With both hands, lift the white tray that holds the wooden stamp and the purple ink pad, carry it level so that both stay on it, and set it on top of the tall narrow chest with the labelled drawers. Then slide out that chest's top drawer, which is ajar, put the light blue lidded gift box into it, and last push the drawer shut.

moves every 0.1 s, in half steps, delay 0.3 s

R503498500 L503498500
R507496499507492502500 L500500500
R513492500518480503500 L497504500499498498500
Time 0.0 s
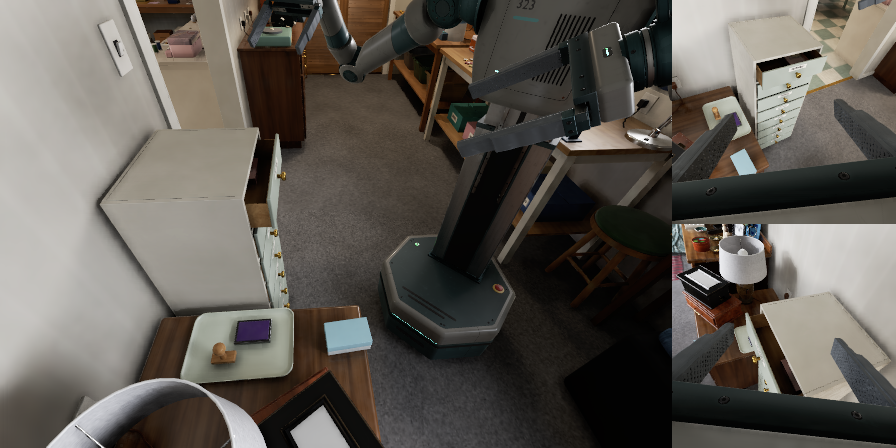C543 R465546467466552422408500539128e523580554 L554545363428555541533475591128e650576317

R522490498529464505500 L493510498499496496500
R529488497537452504500 L487516497498494494500
R536490494537442501500 L483522495497492493500
R541492490535436495500 L478526495497490493500
R546496483528434490500 L474532493497488490500
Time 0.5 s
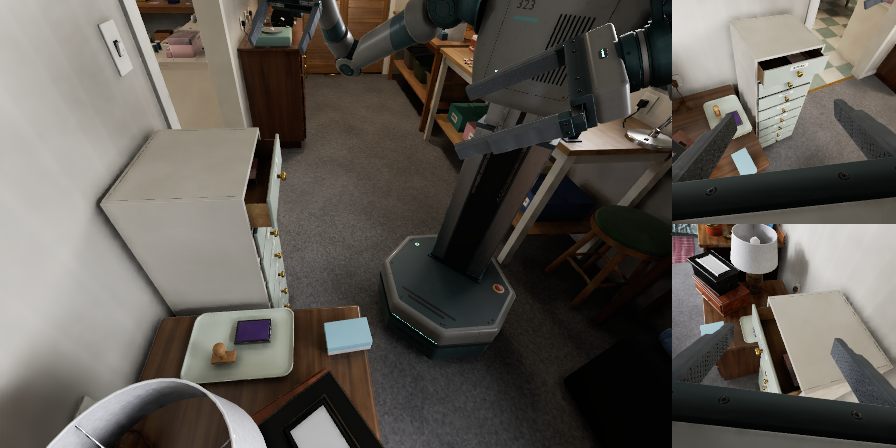C543 R467545467477561424403493524128e517571556 L553546363428557540531475592128e649576317

R549498478520434481497 L470538491496486488500
R552504468510440471500 L463544489494484487500
R551510458501448463490 L457550488493482485492
R547516444492460452500 L450560486495480484500
R544522431486474444492e474454490 L445570483493476482486
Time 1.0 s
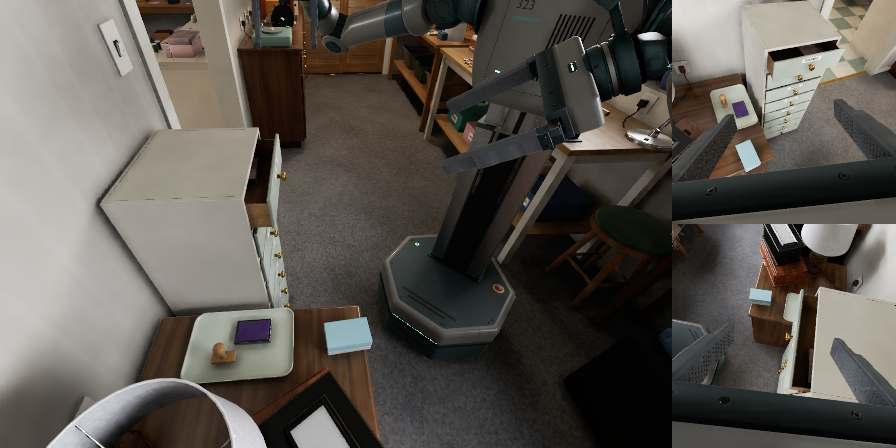C543 R477546462519574436403504475116e505552556 L546554361430564532520475595125e645576318

R537530416482492437500e481466492 L440580479492474483500
R531538405483510431491 L433588477491470482486
R524548396486526426500 L431592476490470485500
R518554392492540424493 L432594473490470485488
R513564392500552423500 L435594473490472488500
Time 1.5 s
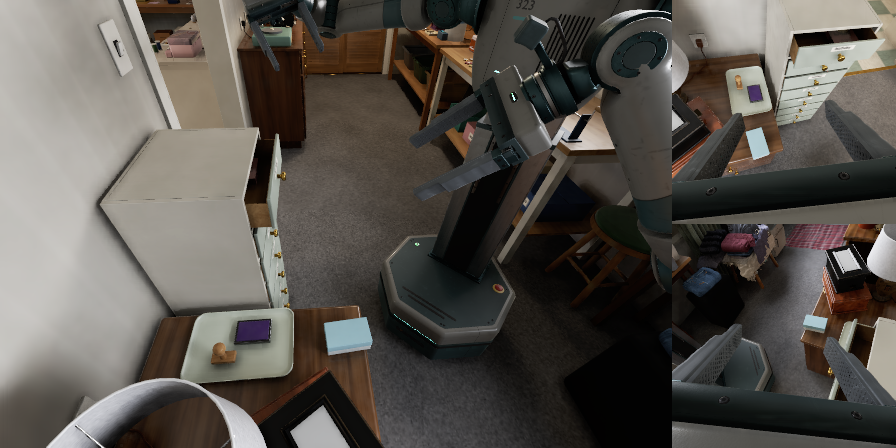C543 R485552447554553434416538462099e500543554 L534570357434573517501478598092e637577321

R512570397507558422492 L440590474491476489488
R511578406511562422500 L444586476492478493500
R512584416514566422492e526536513 L447580476492480496489
R512592429518566424500 L450576476493482498500
R512596442519568425491 L453574477493484498489
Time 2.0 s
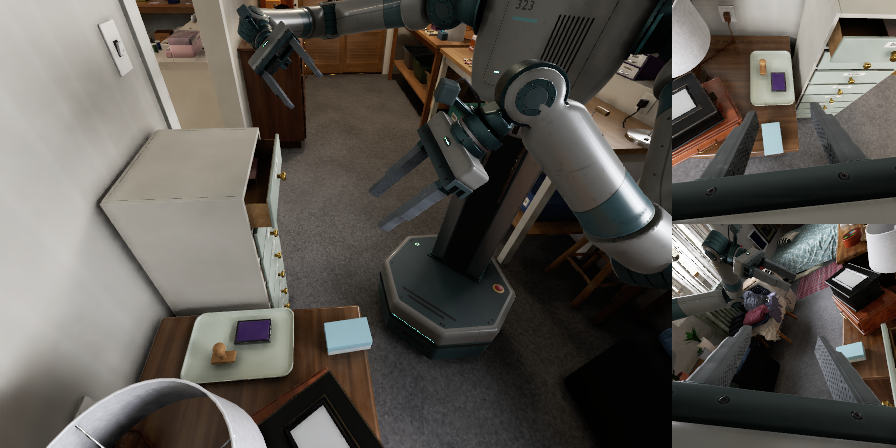C543 R487563428551529419436575486084e501547553 L521587352439579503484484597068e629581328

R514604457520568427500 L456572477494486499500
R517608471520568430488 L458568477494488502488e488526533
R520616486520568435500 L458568477495490504500
R524624501519568444483 L458570477495492504492
R522634511517566461500 L454576475494492505500
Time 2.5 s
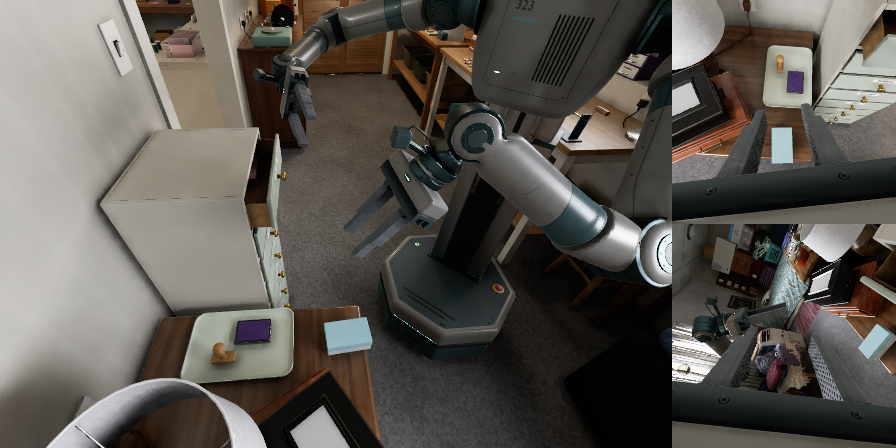C543 R489586416520522404488597520055e506551557 L511603347441580492472489595034e625586333

R517642517518562481488 L450580473493494508500
R503640507519556505500 L450582473495494509500
R485632491521550529500 L453580474495496509500
R470618470525544544500e503610433 L456574474498498510500
R461606452534540552500e503628408 L460564479498498510500
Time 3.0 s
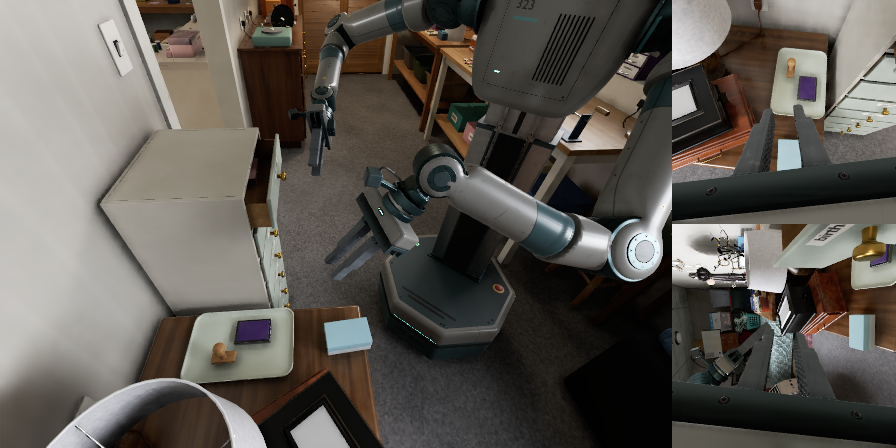C543 R492613417483532407517594529026e512559559 L501619341439578487468491594026e623590339

R458596436542538551500e504640384 L465558482498500510500
R460592425552534545500e502640359 L471550483498500510500
R464588414560530539500 L472546484498500510500
R467584408568524530500 L473540486498500510500
R470578403573516523500 L474538487499500508500
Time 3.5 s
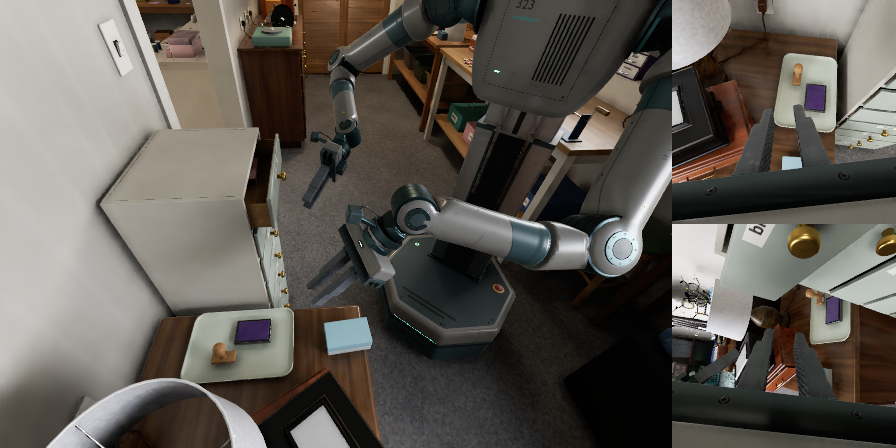C543 R484632408450539423498589546026e514584541 L493631337435574485468491594026e622594344

R471570400578510514500 L479536486499500508500
R468560400579504505500 L480532488499500508500
R462550402577498497500 L484526490
R455538410572494488500 L487520493499500506500
R450526419563492482500 L491514495498500504500
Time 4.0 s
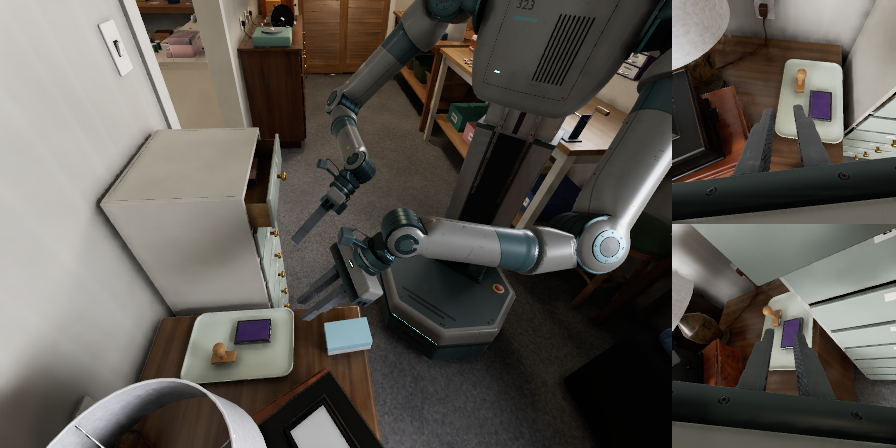C543 R477649388434559454492556583026e512602503 L488639334431570484469490594026e620595347

R447514432554492477500 L495512497
R445508444541492474500 L496508498
R452500459530494476500 L497504497500500503500
R470498476 L499502498
R487496490
